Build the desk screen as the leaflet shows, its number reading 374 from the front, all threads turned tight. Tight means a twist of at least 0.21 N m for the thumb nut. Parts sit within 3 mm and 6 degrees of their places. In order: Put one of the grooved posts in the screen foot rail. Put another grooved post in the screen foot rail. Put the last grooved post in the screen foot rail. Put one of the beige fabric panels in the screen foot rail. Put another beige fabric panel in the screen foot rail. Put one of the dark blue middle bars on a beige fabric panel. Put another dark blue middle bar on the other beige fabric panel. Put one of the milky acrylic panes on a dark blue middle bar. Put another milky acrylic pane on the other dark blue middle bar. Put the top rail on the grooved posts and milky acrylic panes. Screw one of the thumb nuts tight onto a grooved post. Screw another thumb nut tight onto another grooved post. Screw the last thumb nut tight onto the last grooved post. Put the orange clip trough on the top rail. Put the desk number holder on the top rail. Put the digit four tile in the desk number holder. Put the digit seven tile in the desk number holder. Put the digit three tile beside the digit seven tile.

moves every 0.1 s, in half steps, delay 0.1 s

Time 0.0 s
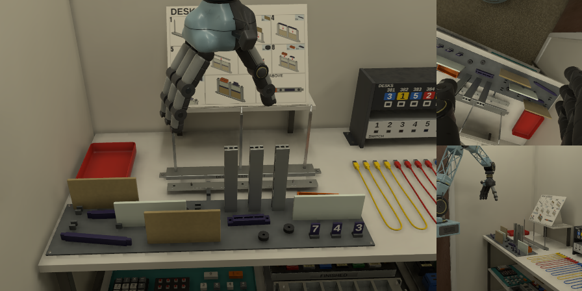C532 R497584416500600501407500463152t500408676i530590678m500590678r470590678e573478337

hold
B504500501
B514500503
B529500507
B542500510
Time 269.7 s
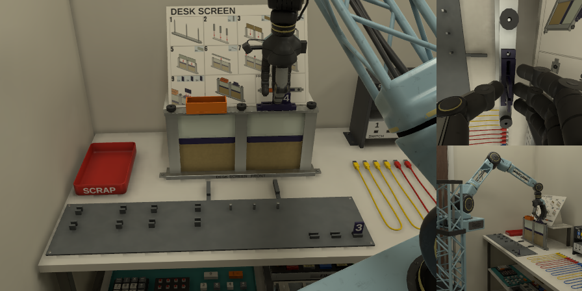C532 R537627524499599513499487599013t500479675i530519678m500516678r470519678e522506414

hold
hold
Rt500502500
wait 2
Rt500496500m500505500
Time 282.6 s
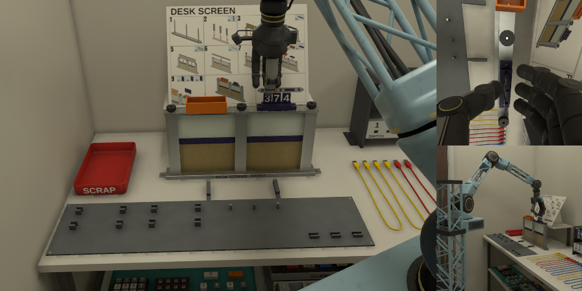C532 R530621524499599513498487599016t500479676i530519678m500519678r470519678e520504410

hold
hold
R501488487498500501500t500497500i500503500m500503500r500503500
R499474472496500502500t500493500i500506500m500507500r500507500
R495460457496500500500t500490500i500510500m500510500r500510500
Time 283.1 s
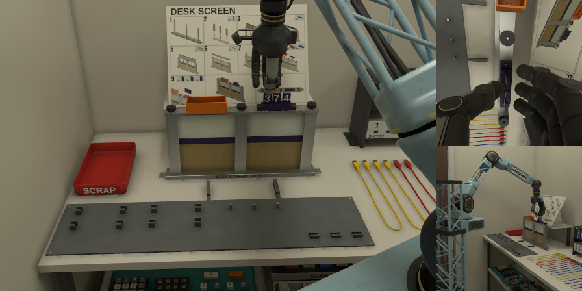C532 R530620523499599513498487599017t500479676i530519678m500519678r470519678e521503410

R490454444493500499500t500488500i500511500m500511500r500511500e496468454
R479448435491500499500t500488500i500511500m500511500r500511500e496464443
R474442426491500499500i500508500
R471448421491500499500t500495500
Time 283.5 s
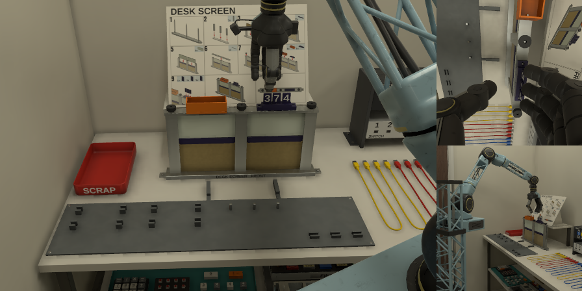C532 R528609510499600508498492600043t500466676i530532678m500532678r470532678e521494397

R472462418491500499500
R478484427491500499500
R487500438493500499500
R494510455493500499500
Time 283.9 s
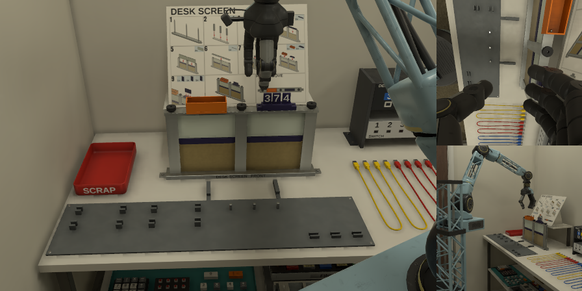C532 R523603496499600504498496600049t500462676i530535678m500535678r470535678e523488387

R498510470
R500506485
hold
hold
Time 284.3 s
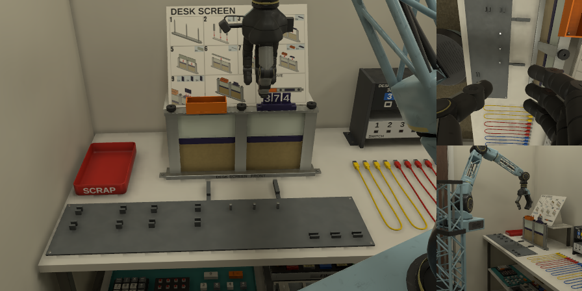C532 R522605489500600501498499600049t500462676i530536678m500535678r470535678e523486384

hold
hold
hold
hold
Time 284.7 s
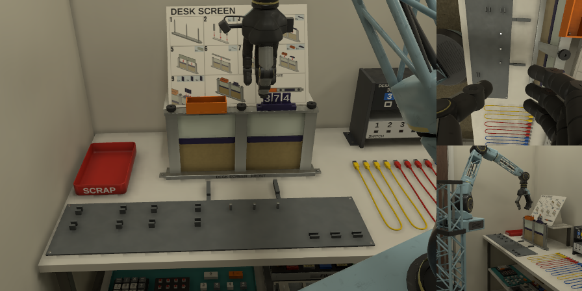C532 R522605489500600501498499600049t500462676i530536678m500535678r470535678e523486384

hold
hold
hold
hold
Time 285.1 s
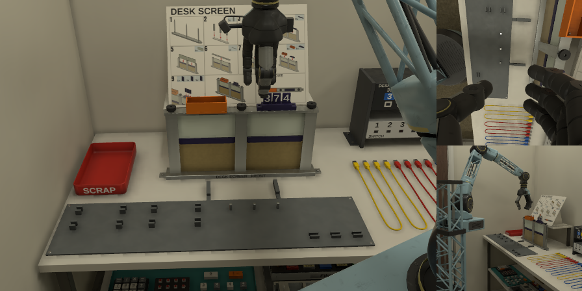C532 R522605489500600501498499600049t500462676i530536678m500535678r470535678e523486384

hold
hold
hold
hold
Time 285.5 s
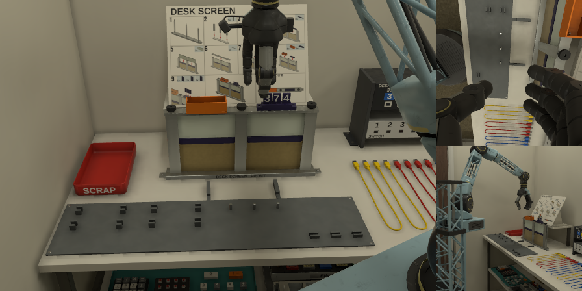C532 R522605489500600501498499600049t500462676i530536678m500535678r470535678e523486384

done
